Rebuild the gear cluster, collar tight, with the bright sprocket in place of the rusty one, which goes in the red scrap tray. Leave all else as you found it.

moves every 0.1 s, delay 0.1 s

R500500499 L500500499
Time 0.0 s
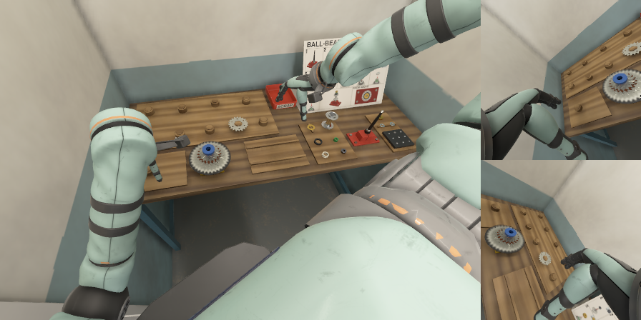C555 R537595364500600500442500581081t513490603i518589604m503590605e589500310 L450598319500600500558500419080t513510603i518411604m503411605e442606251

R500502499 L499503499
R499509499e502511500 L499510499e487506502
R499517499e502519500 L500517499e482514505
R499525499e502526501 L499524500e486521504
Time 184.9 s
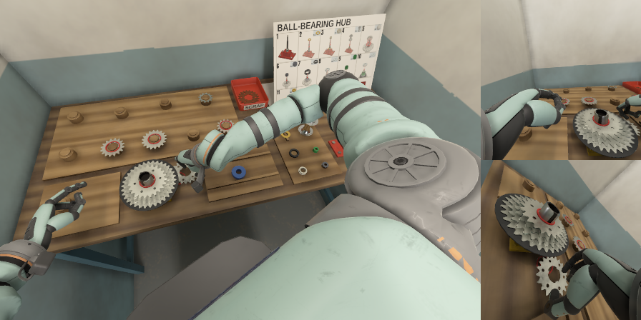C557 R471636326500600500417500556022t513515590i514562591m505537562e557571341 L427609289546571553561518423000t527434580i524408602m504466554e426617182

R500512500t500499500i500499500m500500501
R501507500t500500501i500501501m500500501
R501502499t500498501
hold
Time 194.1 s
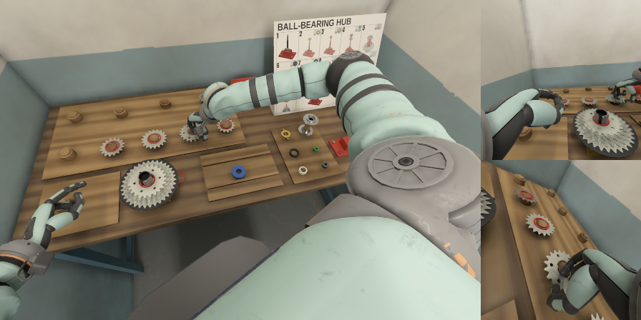C558 R473634359498599483429510569010t515523591i515554592m505538554e560562343 L427609288546571553561518423000t527434580i524408602m504466554e426617182

Rt500499500i500501500
Rt500498500i500502500
Rt500497500i500503499
Rt500496500i500504500
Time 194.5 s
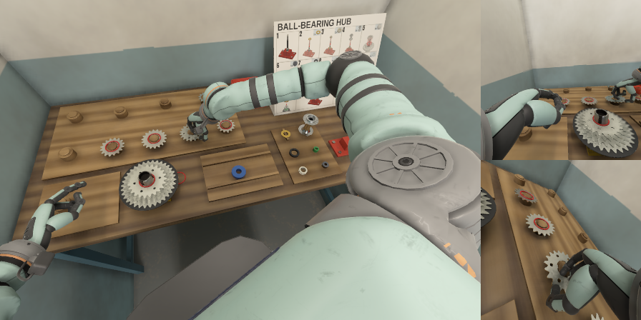C558 R473634359498599483429510569012t514522591i515555592m505538554e559562343 L427609288546571553561518423000t527434580i524408602m504466554e426617182

Rt499495500i499508500m500499503
Ri499506500m500500505
Rm500500505
Ri499503500m500500505
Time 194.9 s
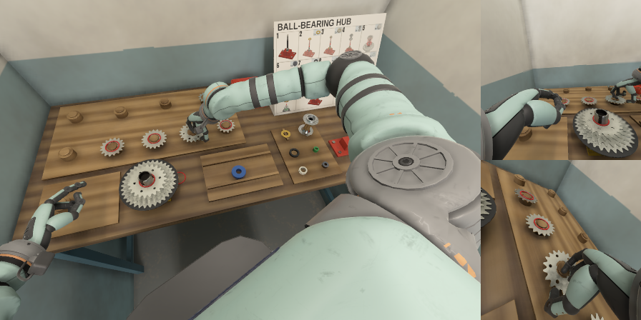C558 R473634359498599483429510569020t514517591i514562591m505537557e559562343 L427609288546571553561518423000t527434580i524408602m504466554e426617182

Rm500499504
Rm500499503
R500496500t500500499
R499489500502499499500m500500501
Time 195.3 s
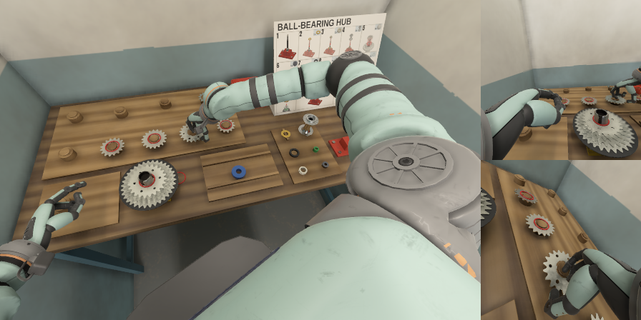C558 R473634359498599483429510569021t514516591i513563591m505536562e560562343 L427609288546571553561518423000t527434580i524408602m504466554e426617182

R498487500506497496500i500499500
R497492500510494493500
R497496500513493491500
R497497500514493490500i500499500
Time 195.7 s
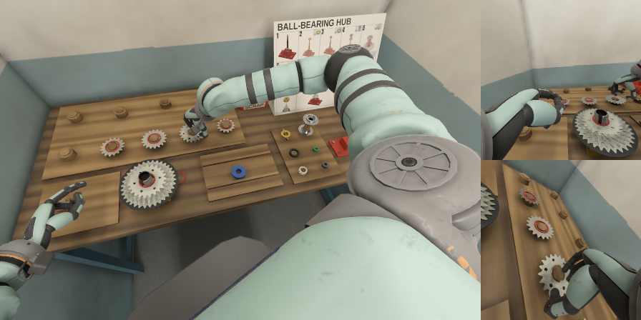C558 R472630360506600495425508566021t514516590i514563591m505536562e558560344 L427609288546571553561518423000t527434580i524408602m504466554e426617182

R496497501514493490500
R496498501514493490500e484496502
R497498500512493492500
R498498500509495494500
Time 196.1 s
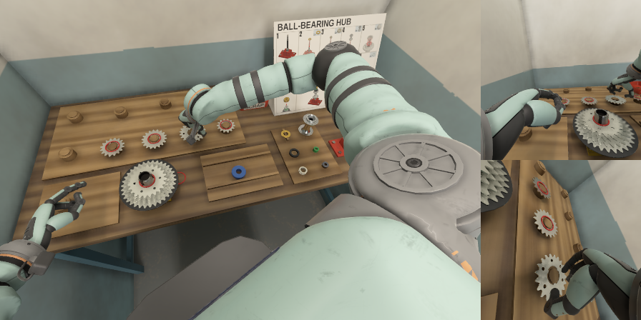C558 R471629361520597517419506559020t514516590i514562591m505536562e551559345 L427609288546571553561518423000t527434580i524408602m504466554e426617182

R499500500506497496500
R500500499
hold
hold
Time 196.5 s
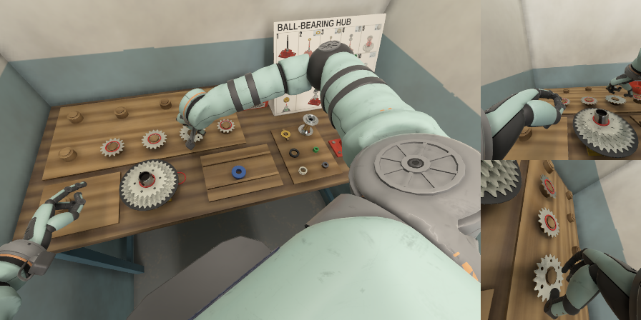C558 R470629361524594524417506556020t514516590i514562591m505536562e548559345 L427609288546571553561518423000t527434580i524408602m504466554e426617182

hold
Rt500500501i500501502m500500501
Rt500496507i500506508m500501510
Rt500487513i501516513m499508527
Rt502478512i502520511m498532539
Rt500478507i504517506m499550533
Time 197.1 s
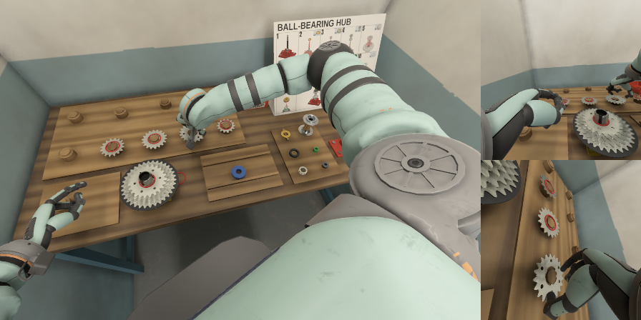C558 R470629361524594524417506556034t514509600i514573602m504538580e549559345 L427609288546571553561518423000t527434580i524408602m504466554e426617182

Rm499546517
Rt498494499i503506499m500524503
Rt499497499i501503499m500511499
hold
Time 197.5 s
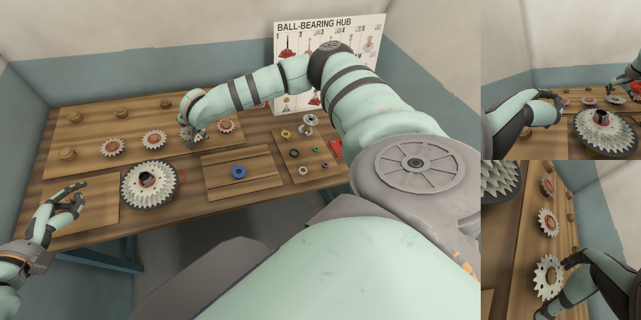C558 R470629361524594524417506556081t513491603i518588604m503586605e549559345 L427609288546571553561518423000t527434580i524408602m504466554e426617182

Rt501506501i501506498m500506500
Rt502514502i502513494m500514497
Rt502513501i502513494m500514496
Ri501511494m500512496
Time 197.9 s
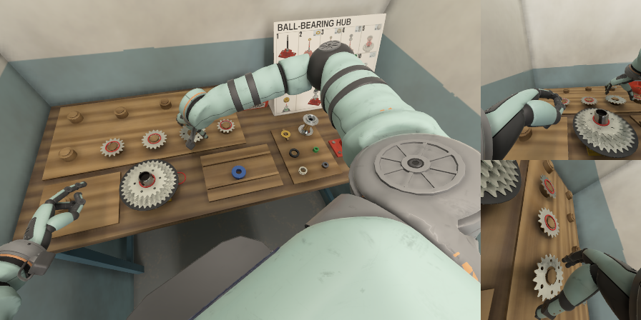C558 R470629361524594524417506556081t514498605i519597601m503596604e549559345 L427609288546571553561518423000t527434580i524408602m504466554e426617182

Rm500508498
Rm500506499
hold
hold
hold
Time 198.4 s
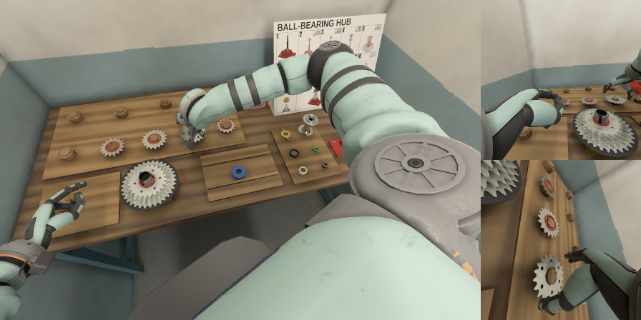C558 R470629361524594524417506556081t515503604i520605596m503609601e549559345 L427609288546571553561518423000t527434580i524408602m504466554e426617182

hold
R500508499500499500500i500501499
R500514500t500499500
R501514500501499500500t500498500
R501511499500498500500t500497500i500502499
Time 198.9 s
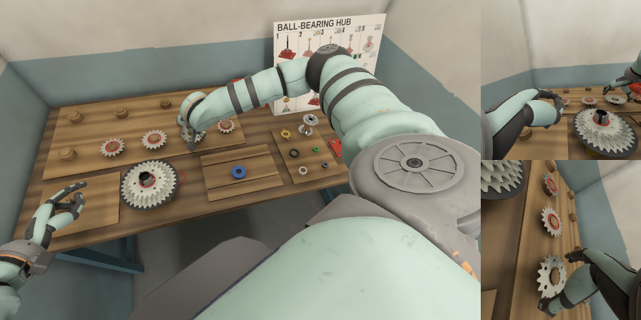C558 R470632362523594524417506555081t515503604i519604597m503609601e548561345 L427609288546571553561518423000t527434580i524408602m504466554e426617182

R500506499500499500500t499497500i500502499
Rt499497500
Rt499497500i501502499
Rt500497500
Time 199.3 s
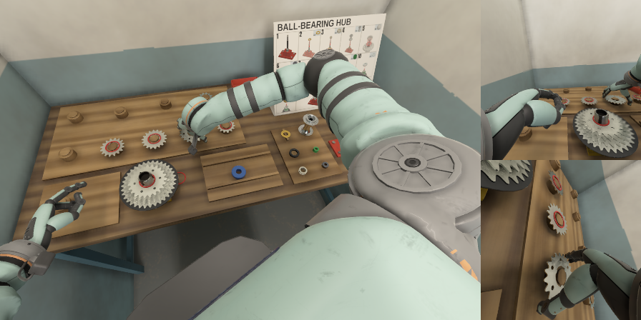C558 R470635361523594525416506554081t514498604i520605596m503609601e548563344 L427609288546571553561518423000t527434580i524408602m504466554e426617182

Rt500497500i500496503m500496502
Ri499496502
Rt501507501i499496502m500495502
Rt501507502i499496502m500495502
Rt502507502i499496502m500495502
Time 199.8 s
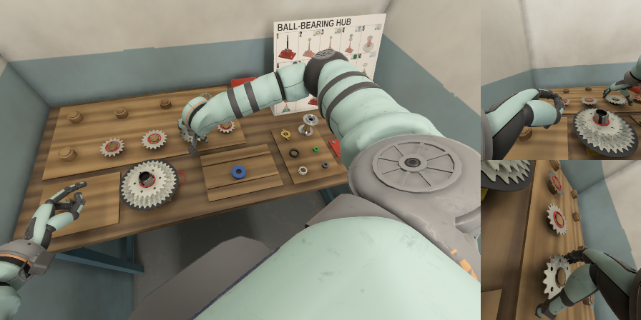C558 R470635361523594525416506554081t515499605i519601598m503604603e548563344 L427609288546571553561518423000t527434580i524408602m504466554e426617182

Rt502507501i499496502m500495502
Rt500507501i499496502m500495502
Rt499507501i500496502m500495502
Rt498507501i500496502m500495502
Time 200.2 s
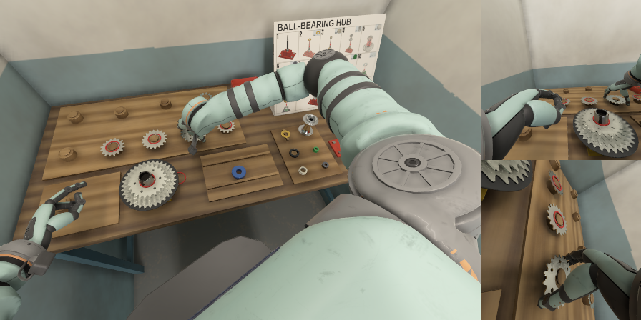C558 R470635361523594525416506554080t516506606i518599600m503599605e548563344 L427609288546571553561518423000t527434580i524408602m504466554e426617182

Rt498507501
Rt498507500
Rt498508500m500496501
Rt499509500
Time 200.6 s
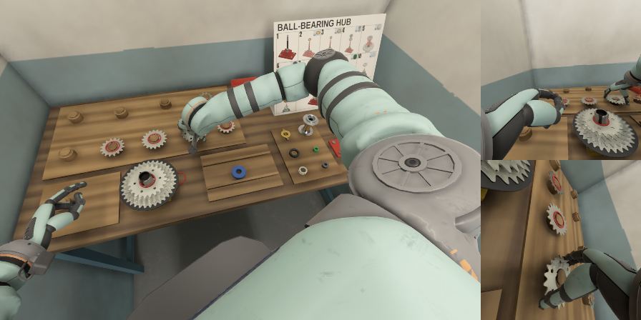C558 R470635361523594525416506554079t514506607i519598600m503598606e548563345 L427609288546571553561518423000t527434580i524408602m504466554e426617182

hold
R500499499
R500497499
R500495499
R500494499
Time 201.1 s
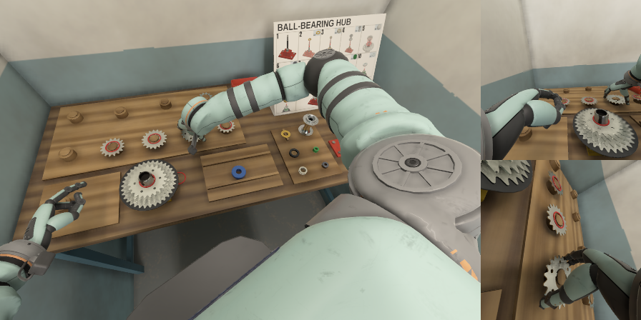C558 R470634361523594525416506554079t514507607i519598600m503598605e548562345 L427609288546571553561518423000t527434580i524408602m504466554e426617182

R501493499
R501492499
R500494499
hold
